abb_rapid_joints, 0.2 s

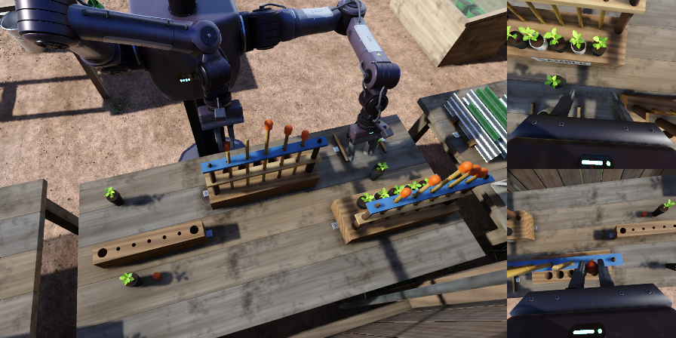R joints 142 8 -102 119 -68 22 22, 380 35 1096, 37 0 -93, -1 -100 0, 22. L joints 120 100 -118 108 -73 -7 -82, 429 488 931, 34 0 -94, 0 -100 0, 64. Torso joints 710. Base. Camera 829 -13 1780, -46 13 -88, 26 97 1
T_ROB_R: MoveAbsJ [142.4,7.7,-102.3,118.8,-68.2,22.4,22.4], vmax, fine, tool0;
T_ROB_R: g_MoveTo 22.2;
T_ROB_L: MoveAbsJ [120.2,99.6,-118.2,108.2,-73.0,-7.4,-81.9], vmax, fine, tool0;
T_ROB_L: g_MoveTo 64.0;
Set_torso [709.9];
Set_base [0.0,0.0,0.0];

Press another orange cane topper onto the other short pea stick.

T_ROB_R: MoveAbsJ [141.0,7.1,-103.4,118.9,-67.5,20.3,22.7], vmax, fine, tool0;
T_ROB_R: g_MoveTo 0.3;
T_ROB_L: MoveAbsJ [120.2,99.7,-118.2,108.3,-73.0,-7.4,-82.0], vmax, fine, tool0;
